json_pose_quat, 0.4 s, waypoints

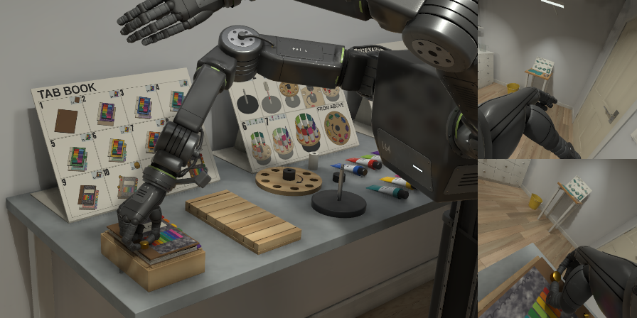R 615 -47 60, 0 0 -100, 85 52 0, 5, tips 15 26 90, 15 52 92, 5 36 62, -9 34 55, -18 33 50. L 627 48 490, 66 -54 -53, -63 -77 0, 81, tips 13 10 103, 18 -89 104, 3 -90 105, -11 -90 102, -24 -88 86. Base. Camera 791 1031 643, -29 -89 -35, -95 30 4
{"right": {"position": [0.615, -0.047, 0.060], "rotation": [0.001, -0.488, -0.873, 0.001], "gripper": 0.005, "thumb": [0.015, 0.026, 0.090], "index": [0.015, 0.052, 0.092], "middle": [0.005, 0.036, 0.062], "ring": [-0.009, 0.034, 0.055], "little": [-0.018, 0.033, 0.050]}, "left": {"position": [0.627, 0.048, 0.490], "rotation": [0.164, 0.824, -0.295, 0.456], "gripper": 0.081, "thumb": [0.013, 0.010, 0.103], "index": [0.018, -0.089, 0.104], "middle": [0.003, -0.090, 0.105], "ring": [-0.011, -0.090, 0.102], "little": [-0.024, -0.088, 0.086]}, "base": [0.000, 0.000, 0.000]}

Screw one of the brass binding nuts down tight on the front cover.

{"right": {"position": [0.615, -0.047, 0.061], "rotation": [0.002, -0.774, -0.633, 0.001], "gripper": 0.000, "thumb": [0.018, 0.046, 0.079], "index": [0.020, 0.032, 0.079], "middle": [0.005, 0.036, 0.057], "ring": [-0.009, 0.034, 0.052], "little": [-0.017, 0.033, 0.047]}, "left": {"position": [0.628, 0.048, 0.490]}, "base": [0.000, 0.000, 0.001]}
